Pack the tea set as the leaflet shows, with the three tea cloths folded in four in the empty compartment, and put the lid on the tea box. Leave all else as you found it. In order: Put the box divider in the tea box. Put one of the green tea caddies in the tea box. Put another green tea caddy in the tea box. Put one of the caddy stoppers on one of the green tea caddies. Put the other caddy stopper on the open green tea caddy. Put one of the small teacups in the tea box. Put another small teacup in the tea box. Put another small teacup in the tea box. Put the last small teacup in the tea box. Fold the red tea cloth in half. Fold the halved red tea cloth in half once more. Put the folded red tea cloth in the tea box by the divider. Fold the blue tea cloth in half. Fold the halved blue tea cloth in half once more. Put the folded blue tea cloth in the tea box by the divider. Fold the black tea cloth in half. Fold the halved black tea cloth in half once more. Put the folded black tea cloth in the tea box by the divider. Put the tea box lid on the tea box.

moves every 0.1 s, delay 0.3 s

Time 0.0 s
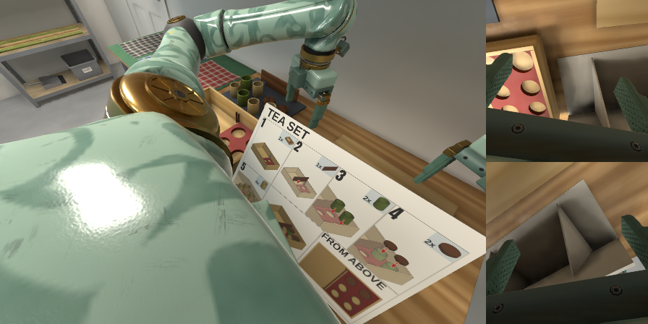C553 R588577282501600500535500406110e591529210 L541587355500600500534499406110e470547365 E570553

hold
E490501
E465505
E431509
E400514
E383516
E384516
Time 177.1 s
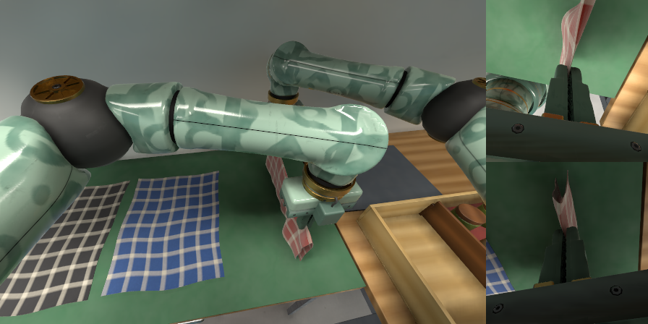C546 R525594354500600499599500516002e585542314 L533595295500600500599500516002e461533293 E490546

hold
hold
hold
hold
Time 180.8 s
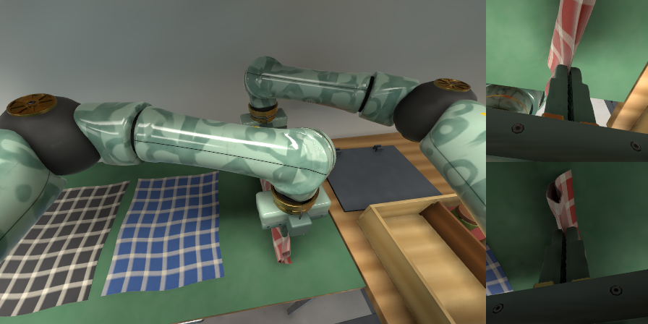C546 R516601353511599501598489516002e573543316 L524602293511599502598489516002e446540295 E490546

R489511498501500495500 L488512498501500495500
R488511498501500495500 L488512498501500495500
R489512497501500495500 L489511498501500495500
R489512497501500495500 L489511498500500495500e480519496
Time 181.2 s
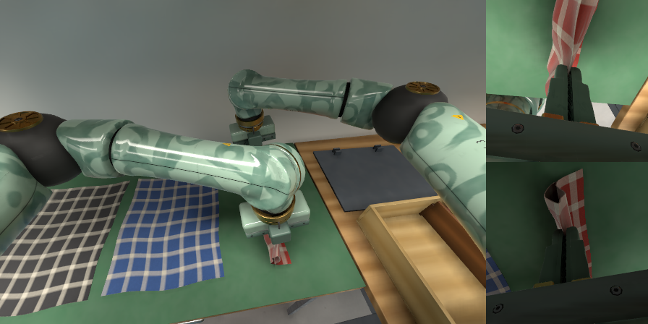C546 R511606352518598503597482516002e565545317 L519607292519598503597481516002e437546295 E490546

R489511497501500495500 L489512497500499495500e479520494
R489511498501500495500 L489512498501500495500
R490509498501500495500 L489510498501500496500
R491510497501500495500 L490510497501500496500
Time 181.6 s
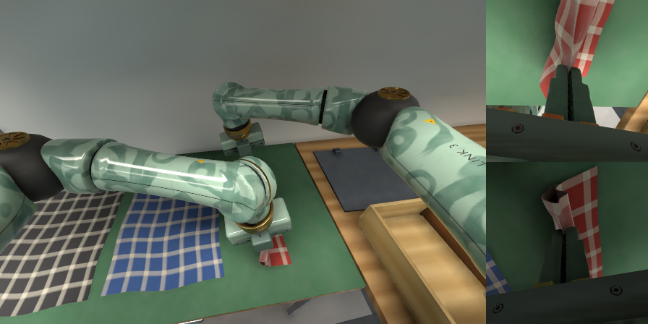C546 R507611351525597504595474516002e556547316 L514612292526596504595474516002e428553293 E490546

R491509498501500496500 L491510498501500496500
R491509498501500496500 L492509498501500496500
R492508498501499496500 L492508498501500496500
R492508498501499496500 L491509498500500496500
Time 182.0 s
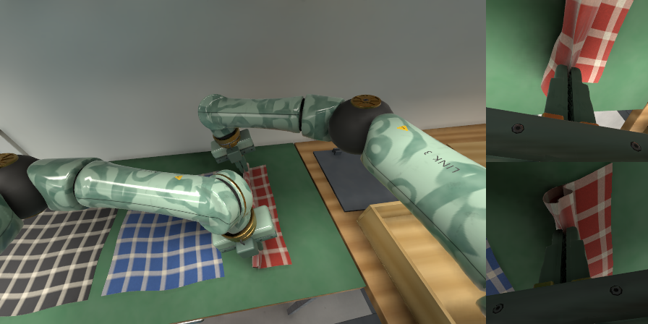C546 R503615351532595505593468515002e548550315 L510617291532595505593467515002e420560290 E490546

R492508498501500497500 L491509498500500496500
R492509498501500497500 L492509498501500497500
R493507498501500497500 L493508498501500497500
R494506498501500497500 L494506498500500497500
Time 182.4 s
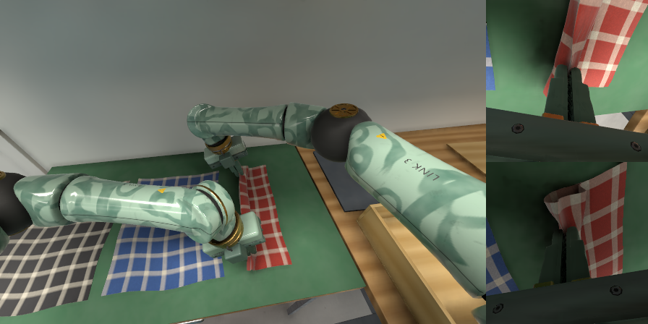C546 R499619350537593506591462515002e541553313 L507621290538592506591462515002e414565286 E490546

R495504498500500497500 L495504499500500498500
R497503499 L497503500
hold
L499502500500500500500
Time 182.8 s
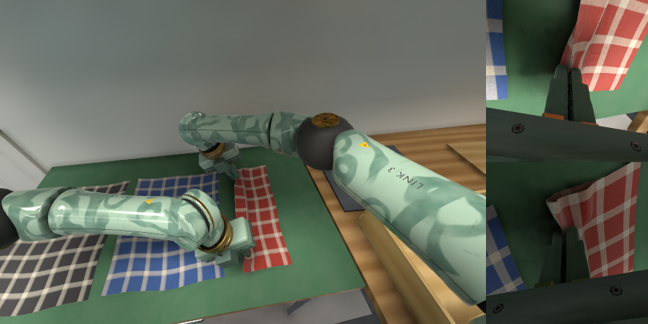C546 R496622350541591506590458515002e534555311 L504623290541591506590458515002e409568283 E490546

hold
hold
R501500500500500500510 L500502500500500501505
R501500500500500500505
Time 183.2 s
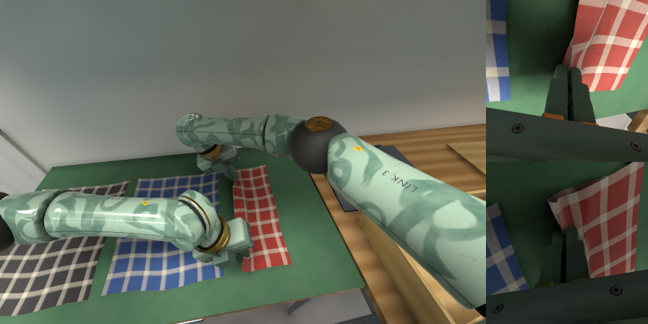C546 R496622350541591506590458515002e533555310 L504623290542590507589457514002e408568282 E490546

L500500500500500500508
R499498499 L499498499
R498496499501500501507 L498497499500500501507
R495494499500500502500 L495494499500500503500
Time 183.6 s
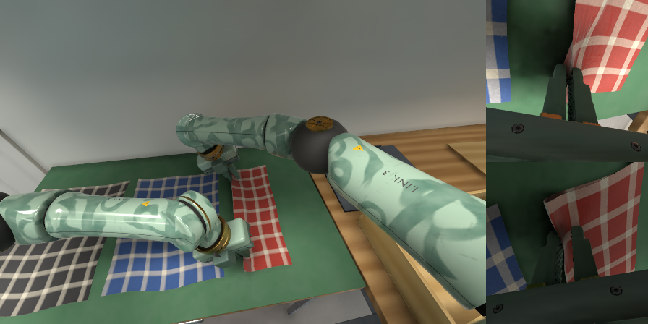C546 R496622349541591506590458515012e534555310 L504624290542591506589457514013e408568282 E490546

R494491499500500503510 L492492498500500504500
R491489498500500505500 L489489498499500505500
R489487498499501506500 L488487497499500507504
R489487498499501506500 L488487497499500507500
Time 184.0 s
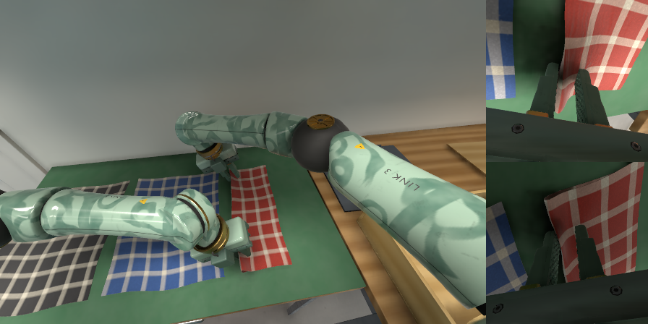C546 R494620349539592506591460515022e534554310 L502622290539592506591460514020e408566283 E490546

R490489498499500505500 L489489498499500506500
R493492498500500504500 L492492499499499504500
R495495499500500503503 L496494499500500503500
hold
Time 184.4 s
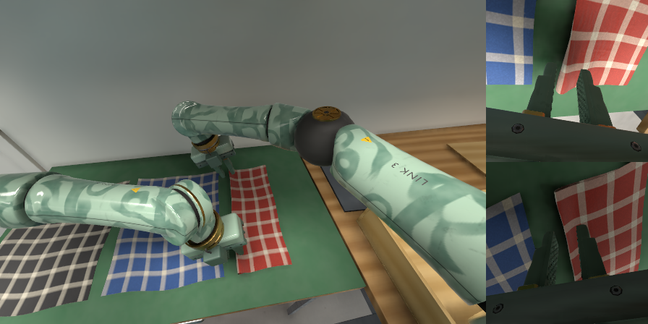C546 R490615349532595505594468515022e535551311 L496617289531595505594469515024e408558285 E490546

L500499500500500500500
hold
hold
L500499499
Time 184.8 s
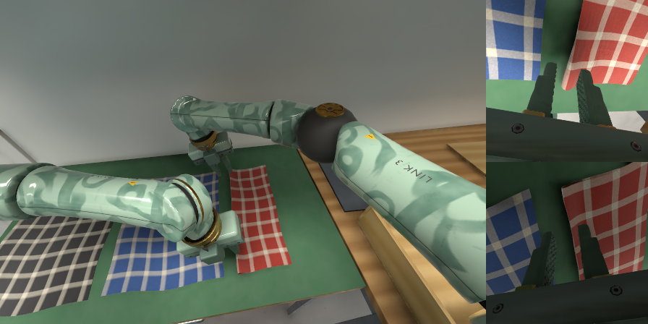C546 R488614348529596505594471515025e535551312 L495615289528596505595471515024e408556285 E490546

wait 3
R501498499500498500500 L498499500500500501500
R502497497499496501503 L496497501500500501503
R504495496499494502500 L492495502500500502500
R506494494498491504500 L489494504499500502503
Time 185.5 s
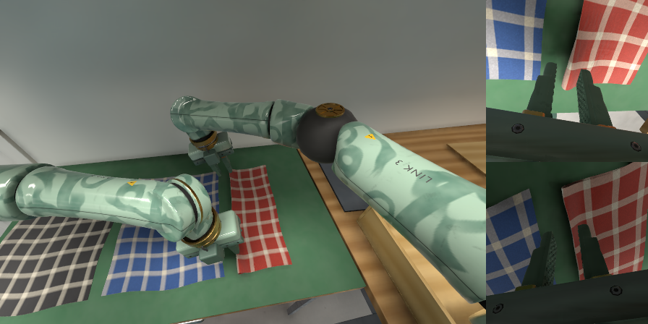C546 R489614348529596505594470516025e536551312 L495615289528596505595472516024e408556285 E490546

R507493493498488504500 L486492505499500503500
R508493492498486505505 L484490505499500504503
R508492491498485505500 L482490505500500504500
R509492491497485504503 L482490506500500504503
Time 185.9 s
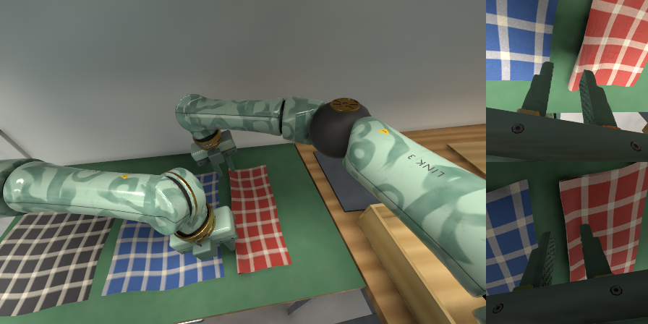C546 R491612346524597507592475529028e543549314 L490613290525597504595474516030e405552284 E490546

R508493491497486504500 L482490506499500504500
R508493491497486505500 L483490506499500504500
R508492491497486505500 L483491506499500504500
R508492491497485504505 L483491505499501504505
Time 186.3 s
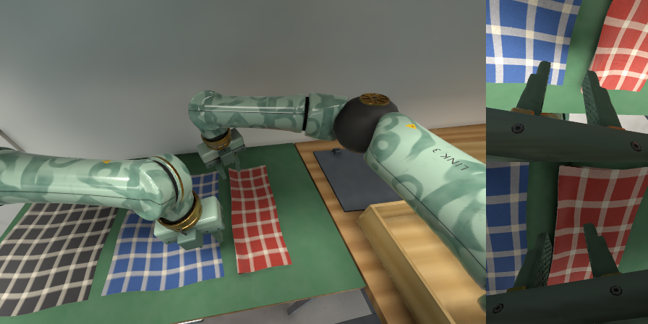C546 R494609343516598508585482549036e554549316 L483609293520598503597480516036e401547282 E490546

R508494490498485503500 L483492506499500503500
R508496491498485503500 L484493508500500503500
R508499491498485502500 L485495509500500503500
R508500491498485501503 L485497509500500503503
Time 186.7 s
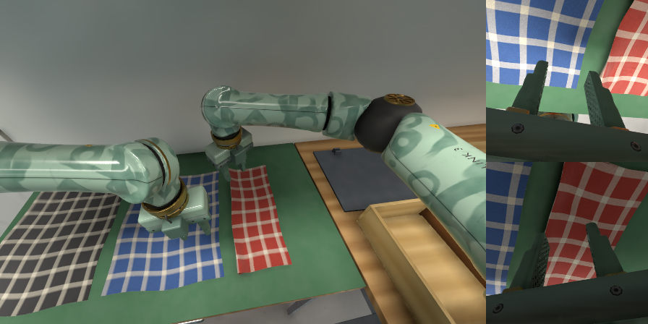C546 R498606339508599507574489567041e563550317 L476605295515599502598485516041e397542280 E490546

R508501490498485501500 L486498509499500503500
R508501490498485501500 L486498510e495501496
R508502491498485500500 L487498510500500502500e495502496
R507502491499485500500 L486498510500500503503
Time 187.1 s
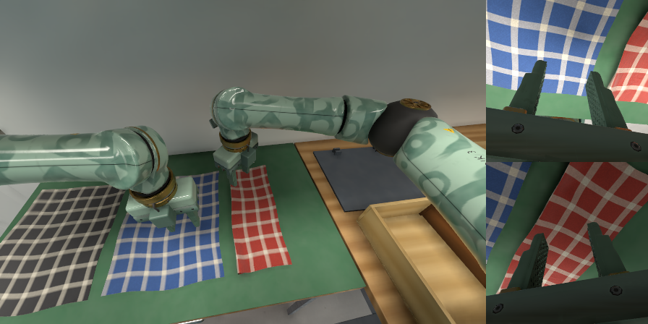C546 R501606335504600506557493582044e569552316 L469604299511599502598489516044e395540278 E490546

R507501490499484500500 L486498510500500503500
R508502490498484501504 L486498510500500503500
R508502490498485501500 L487498510
R508502491499485500500 L487499510499500502500
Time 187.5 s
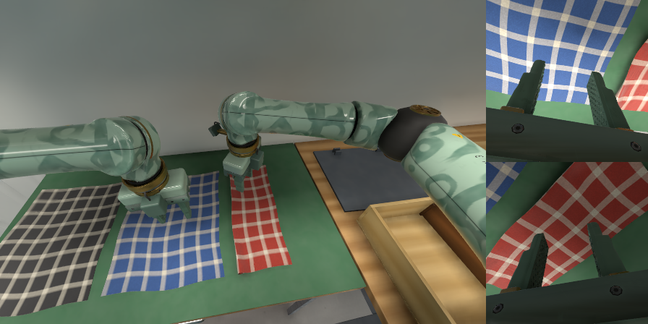C546 R504607331503600505537495593044e574554315 L464603304508600501598492516047e393540276 E490546

R507501490499485500500e508509497 L486499510499500503500
R507501490498485500503 L486498510500500503504
R508502491498485501500 L487498510500500502500
R508502491499485501500 L487498510500500502500
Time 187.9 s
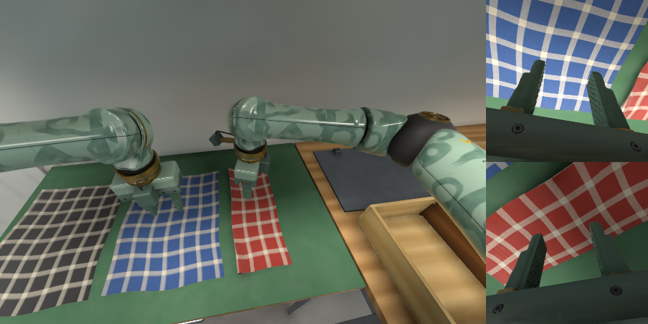C546 R508608327502600503515497599048e578557314 L458603309504600500599496516047e392540275 E490546

R507501492499486500500 L488498509500500502500
R506501492499488500500 L489498507500500502500
R504501494499492500500 L492499505
R503501496499495500500 L496499503500500501500
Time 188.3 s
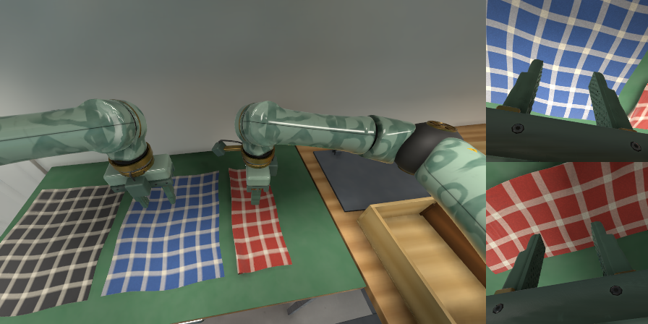C546 R511608324500600501493499600051e582560313 L452602313501600500599499516051e390539274 E490546

L498499501
R500499499500499500500
hold
hold
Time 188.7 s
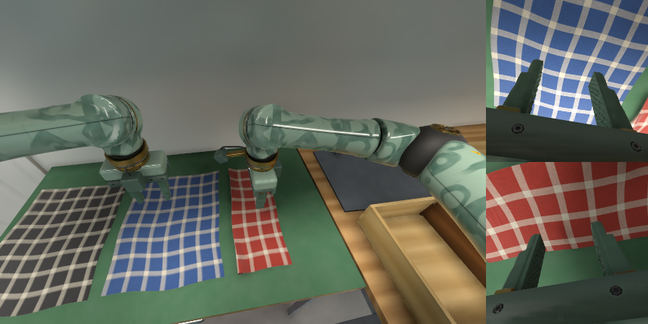C546 R512609322500600500484500599051e583560312 L450602314500600500599500516051e390539274 E490546

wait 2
R500503500
R500506500
R499512500
R498517500
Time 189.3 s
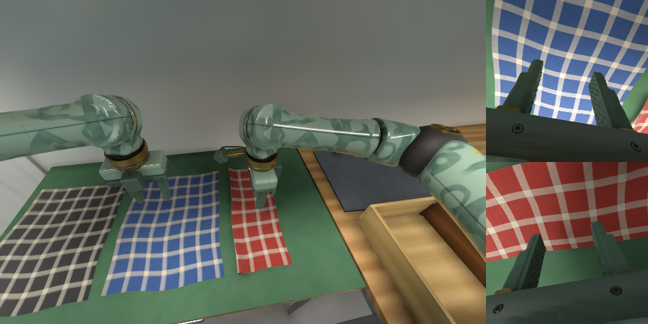C546 R512609322500600500484500599051e583561312 L450602314500600500599500516051e390539274 E490546

R498521501
R498522501
R499520500
R499516500
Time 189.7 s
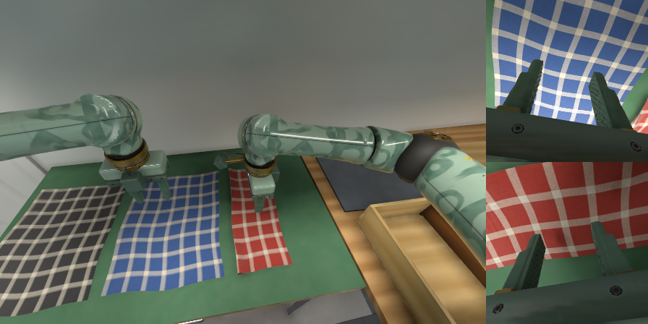C546 R511616323500600500484500599051e582565311 L450602314500600500599500516051e390539274 E490546

R499510500
R500507500
R500505499
R500504499
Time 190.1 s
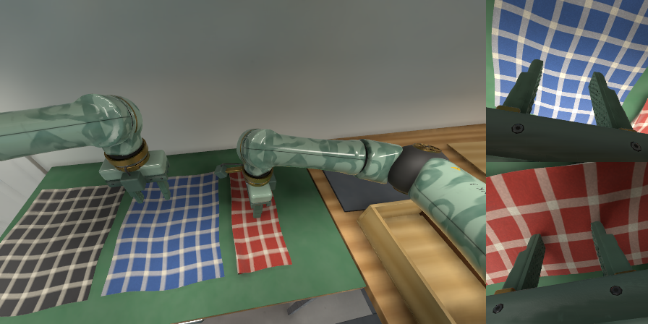C546 R511623323500600500484500599051e581570310 L450602314500600500599500516051e390539274 E490546

R500502499
hold
hold
R500501500500500500496
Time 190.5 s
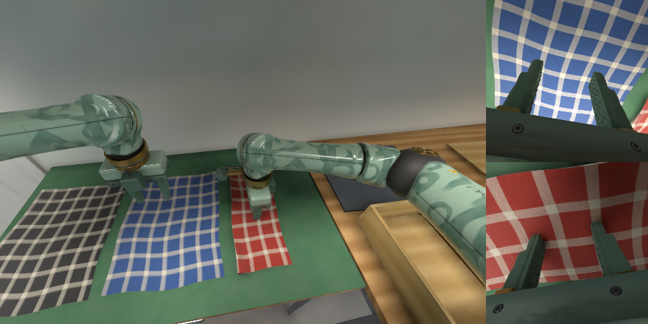C546 R510625323500600500484500599051e581571309 L450602314500600500599500516051e390539274 E490546

hold
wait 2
R500501499500500500495
hold
hold
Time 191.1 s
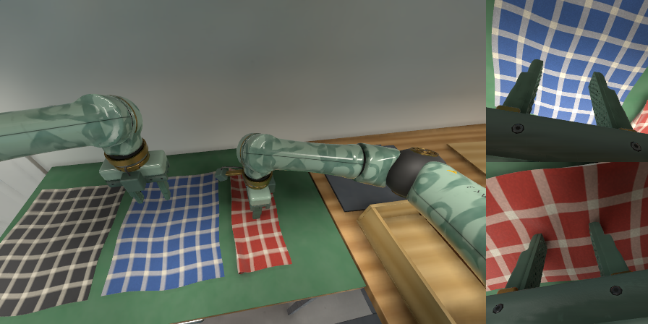C546 R510625323500600500484500599047e581571309 L450602314500600500599500516051e390539274 E490546

hold
R500501499499500500494
hold
hold
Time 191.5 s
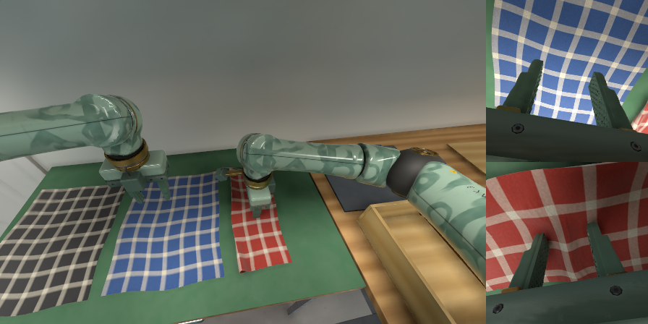C546 R510625323500600501484499599042e581571309 L450602314500600500599500516051e390539274 E490546

hold
R501501499500500500495
hold
hold
hold
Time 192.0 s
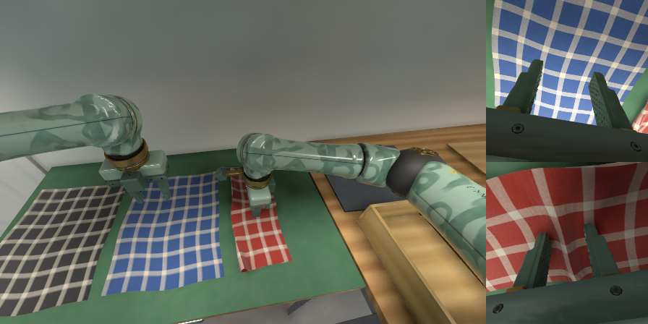C546 R510625323500600500484500599032e582571309 L450602314500600500599500516051e390539274 E490546

R500501499500500500495
hold
hold
hold
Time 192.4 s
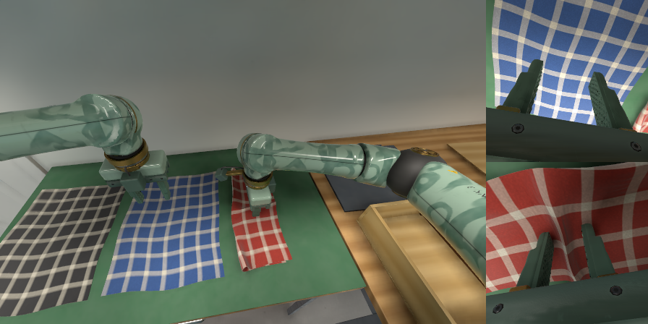C546 R510625323500600501484499599027e582571309 L450602314500600500599500516051e390539274 E490546

hold
hold
R500503499
R500504499
R501505499
R501505499499500500495
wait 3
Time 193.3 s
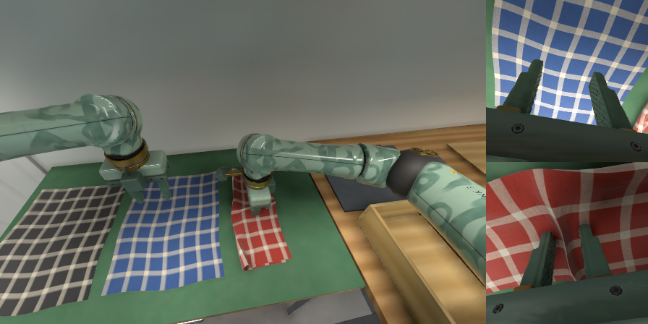C546 R510625323500600501484499599027e582571309 L450602315500600500599500516051e390539274 E490546

R500505499499500500494
Re499506498
hold
hold
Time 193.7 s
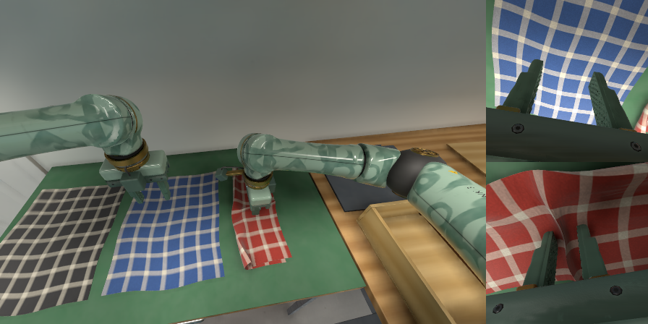C546 R510625323500600500484500599018e582571309 L450602315500600500599500516051e390539274 E490546

hold
R501504499500500500507
R501503499500500500514
hold
R500503499499500500507
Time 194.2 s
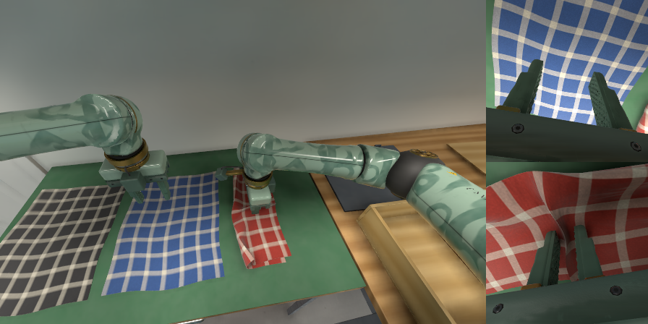C546 R510625323500600500484500599018e582572309 L450601315500600500599500516051e390539274 E490546

hold
R500503499500500500507
hold
R501503500499500500508
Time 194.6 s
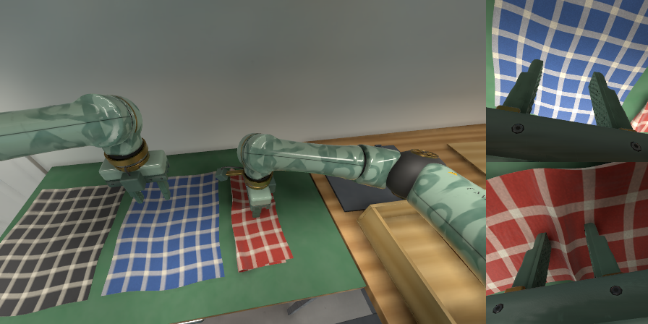C546 R510625323500600500484500599038e582572309 L450601314500600500599500516051e390539274 E490546

hold
hold
hold
hold
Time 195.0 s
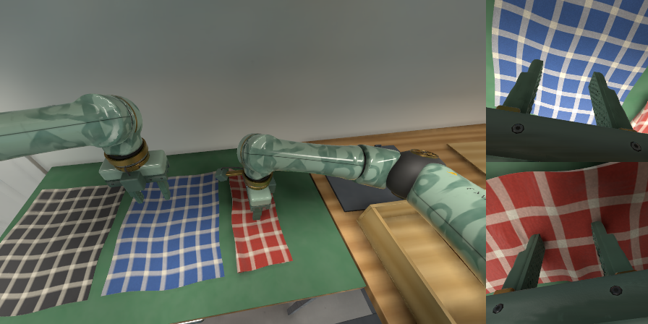C546 R510625323499600500484500599052e582572309 L450601315500600500599500516051e390539274 E490546

R500500500
R501497499
R501490499
R500483498
R500481494
R501482488
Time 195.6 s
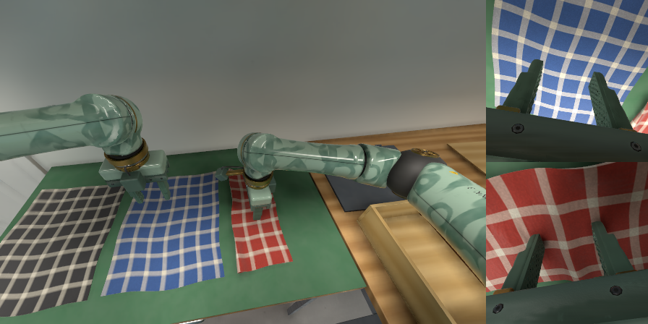C546 R511623322500600500484500599052e582571309 L450601314500600500599500516051e390539274 E490546

R503485480
R504489473
R504493466
R504495462
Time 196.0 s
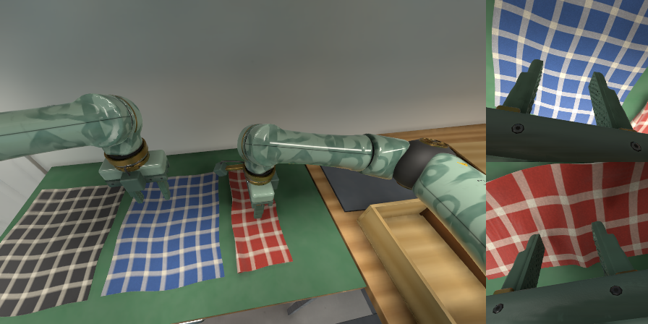C546 R511616318500600500484500599052e583565311 L450601314500600500599500516051e390539274 E490546

R504496460e501499500
R504497461e499500500
R504497464e497499501
R504497470
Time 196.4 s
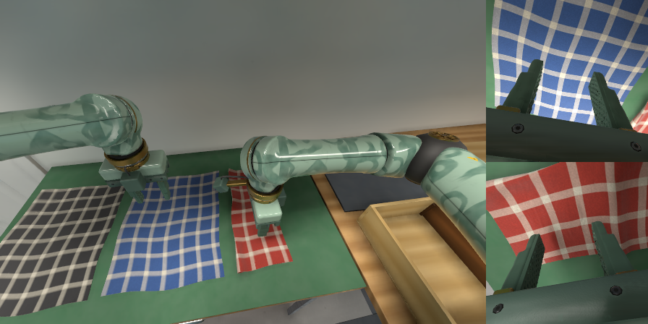C546 R513614303500600500484499599052e585563311 L450601314500600500599500516051e390539274 E490546

R503498478
R501499486
R501499493
hold
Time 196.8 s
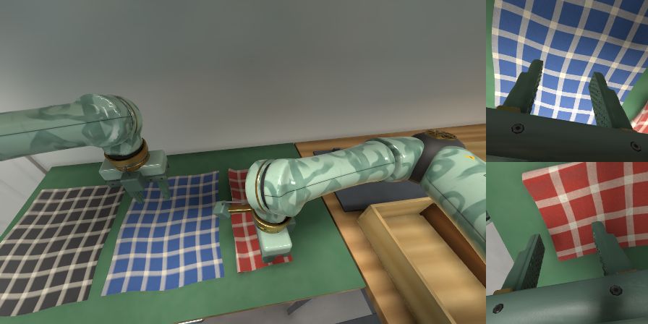C546 R515613290500600500484500599052e584563311 L450602314500600500599500516051e390539274 E490546

R500500499
hold
hold
hold
R500503500501500500500
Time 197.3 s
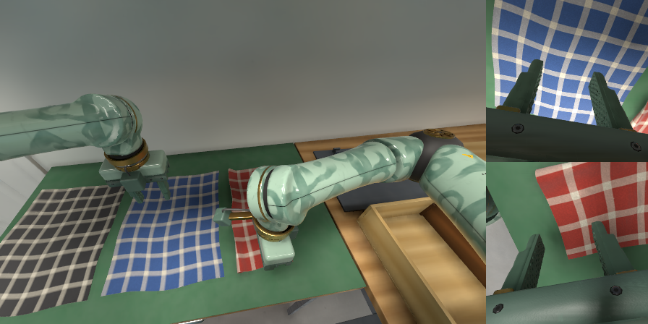C546 R515613289500600500484500599052e583562311 L450602314500600500599500516051e390539274 E490546

R499507500502500500497
R499512500503500500500
R499516501505499501500
R499519502505499501500
R499518501504500501500
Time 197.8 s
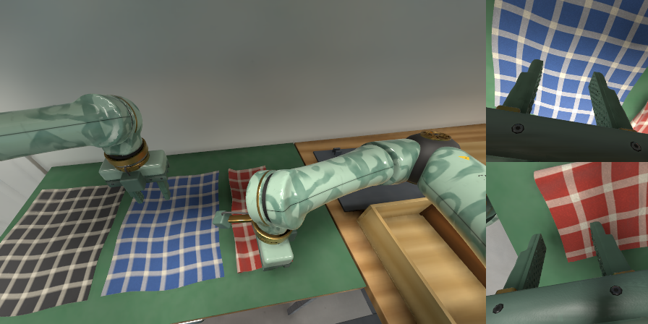C546 R515616289500600502484498599049e583565311 L450602314500600500599500516051e390539274 E490546

R499514500503500500500
R500509500
R500506500
R500504500
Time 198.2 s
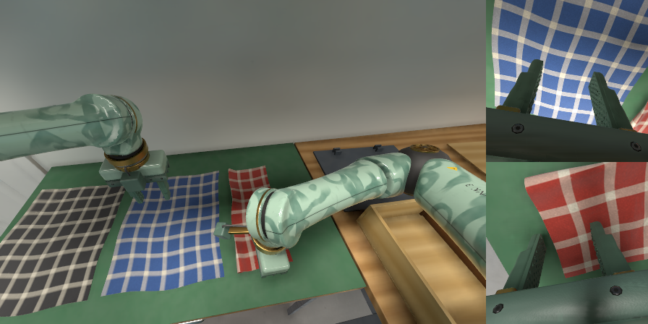C546 R514623289499600508484492598049e583570309 L450602314500600500599500516051e390539274 E490546

R500503500
hold
hold
R500502500500500500494
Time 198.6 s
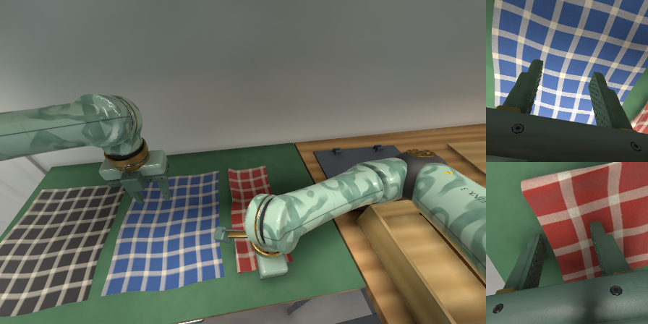C546 R514625290499600508483492598049e583572309 L450602314500600500599500516051e390539274 E490546

R500502502500500500489e502505497
R500501503
R500501504501501500494
R500501504
R499501504501500501495
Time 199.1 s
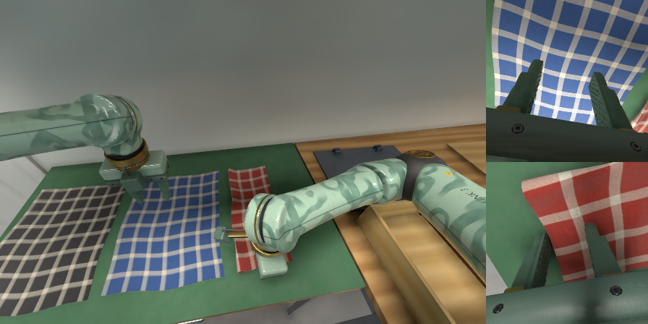C546 R514625290499600507483493598039e583573308 L450602315500600500599500516051e390539274 E490546

R499501505
R499501505501500500494
R499502505
R499501504
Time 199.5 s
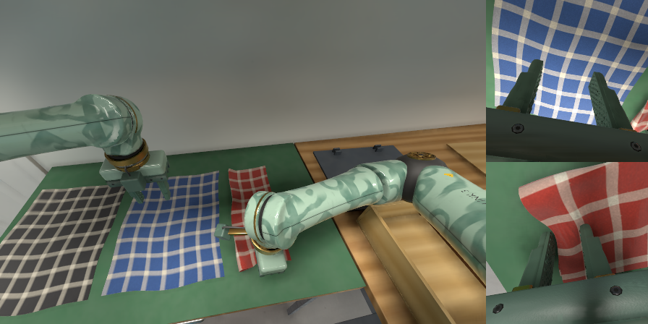C546 R514625291499600508484492598028e584573308 L450602315500600500599500516051e390539274 E490546

hold
hold
hold
R499502503501500500494
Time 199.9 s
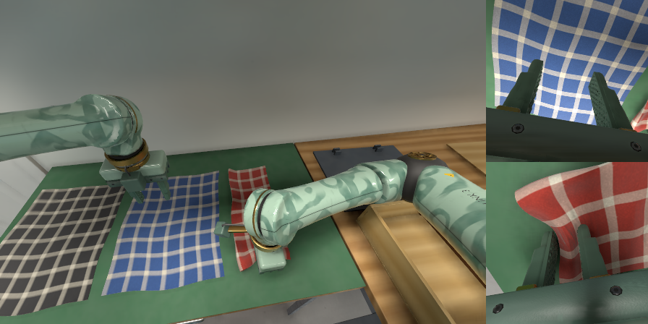C546 R514625292499600508484492598023e583573308 L450602315500600500599500516051e390539274 E490546

R499502505501500500490
R499502505
R499502505501500501494
R500502505500500501494
